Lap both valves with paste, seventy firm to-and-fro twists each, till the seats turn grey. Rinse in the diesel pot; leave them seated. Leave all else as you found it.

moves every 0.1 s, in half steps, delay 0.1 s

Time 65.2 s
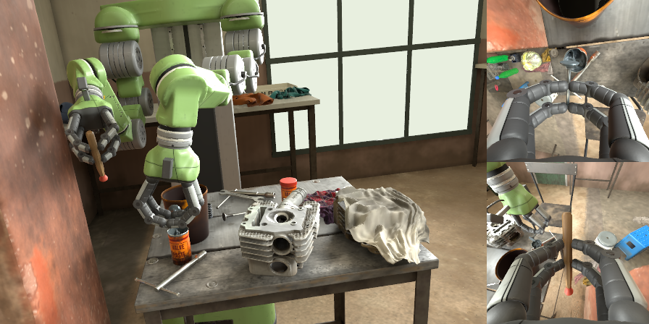C517 R421542431528557423406501467007t518489646i518512646m482512645r482488645e401556538 L459572403479598497598521498000t519508630i518493631m482492630r482508631e486513481

R495446449495520449500e491490460 L497468538521468507500e507500507
R494438441494524441500e492492455 L494480560533446511500e511516512
R495434437494526439500e494492453 L491482565539438513500e514514516
R494434439494526439500 L488482561541436514500
R495444447493522447500 L482480554543436514500e512502516
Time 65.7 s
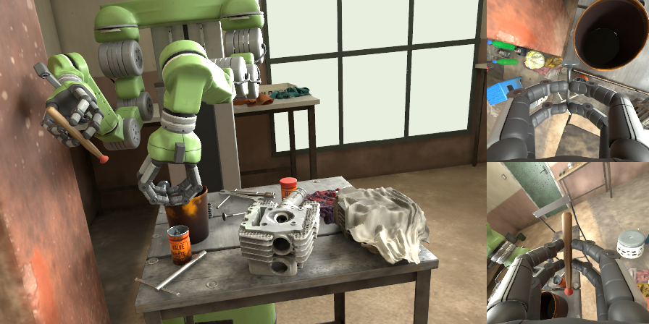C517 R419526415535538415413548485007t518489646i518512646m482512645r482488645e400553528 L457565415469594510587524543000t519508630i518493631m482492630r482508631e488515484

R496454459494518459500 L477476549543436514500e513516512
R497472477495512475500 L476474541543436514500e513516512
L475470533543436514500e514512512
L476472525543436514500e514514512
L477470517541436514500e514514514
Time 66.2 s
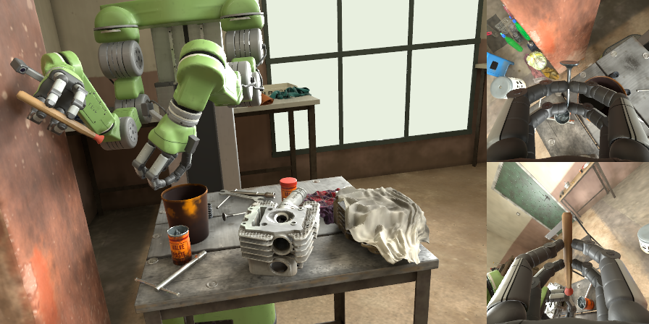C517 R418518407534526410427568493007t518489646i518512646m482512645r482488645e399551522 L450559425450585519548509587000t519508630i518493631m482492630r482508631e491518489

L479468509541436514500
L482470502541436514500e512510518
L485470492541436514500t500496498r500488491e512516516
L486468486537440513500e508512513
L484470486525460509500e502498502
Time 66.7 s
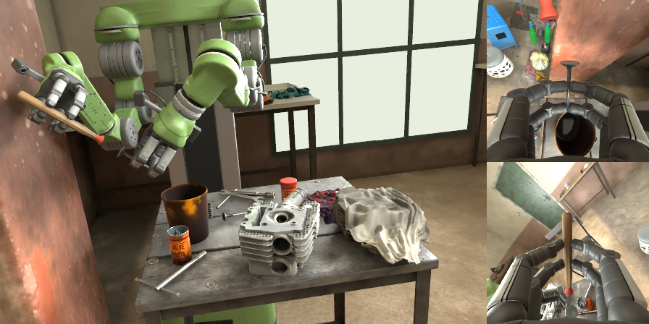C517 R418518407534526410427568492007t518489646i518512646m482512645r482488645e399552522 L444549425429570510485472595000t519508630i518493631m482492630r482508631e494521494

L485478490511482506500e497492494
L491488495e497494492
hold
hold
hold
hold
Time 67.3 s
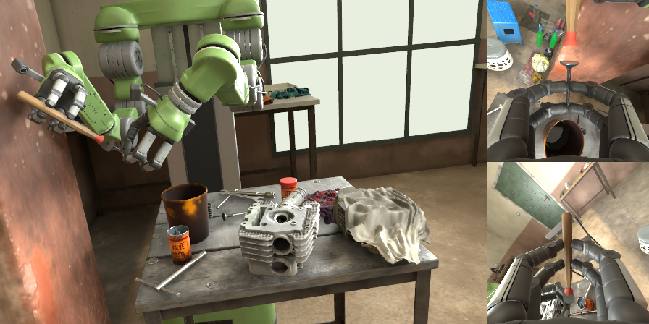C517 R418518407534526410427568492007t518489646i518512646m482512645r482488645e399551523 L441546423426567506474463589000t519508630i518493631m482492630r482508630e494521494

hold
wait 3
R499498504 B500504502
B499515506
R504498503 B497531513
L512496504 B496544518
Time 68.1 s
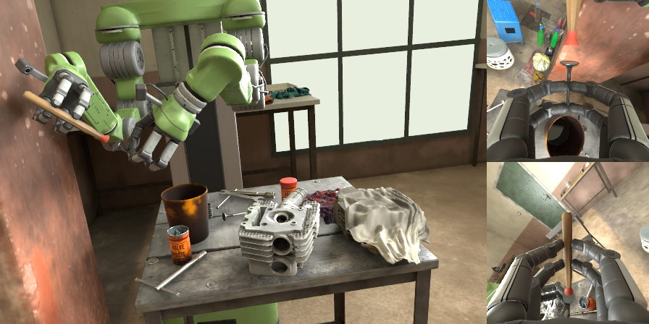C517 R423518407535526410428569492007t518489646i518512646m482512645r482488645e402551522 L446546423426567505473464589000t519508630i518493631m482492630r482508630e497521495

B496551522
B496552522
B496547519
B497536515
B498520509
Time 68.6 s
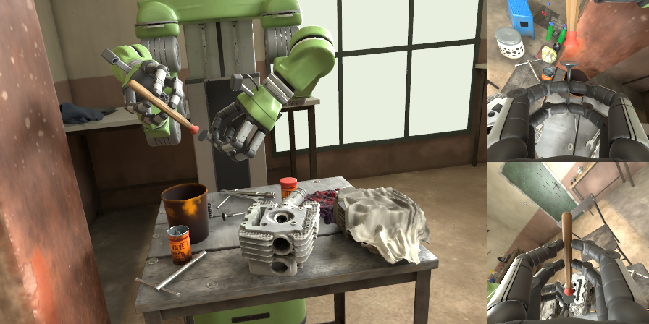C517 R465518409541526413428568486007t518489646i518512646m482512645r482488645e433551523 L487545427425566499467463587000t519508630i518493631m482492630r482508630e529521502

hold
hold
hold
hold
hold
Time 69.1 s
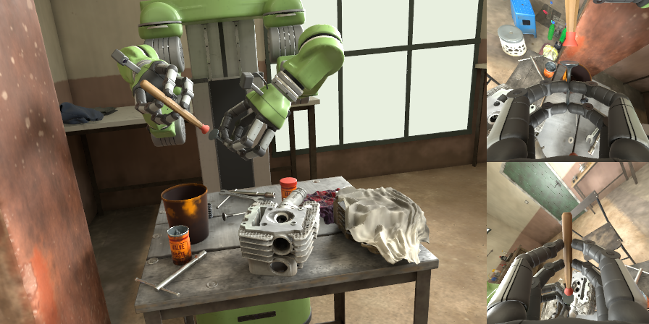C517 R467518409543526413428568486007t518489646i518512646m482512645r482488645e438551523 L488545427426567499466464587000t519508630i518493631m482492630r482508630e535521504

Li500509494m500509495r500487490
hold
hold
hold
hold
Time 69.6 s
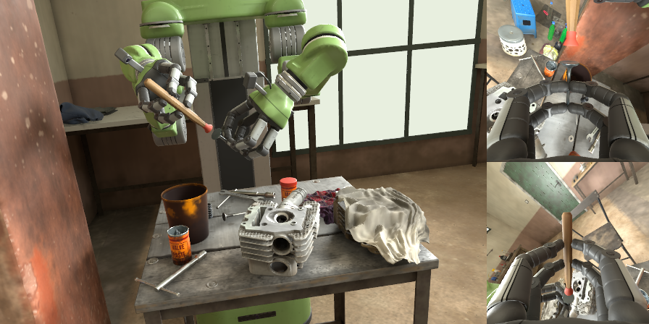C517 R469518410543526413428568485007t518489646i518512646m482512645r482488645e438551523 L490545428425567498466464587000t519508630i518493631m482492630r482508630e535521504

R507508507500500498500
R513516512503500496500
R513516512
R511510510
R509506509
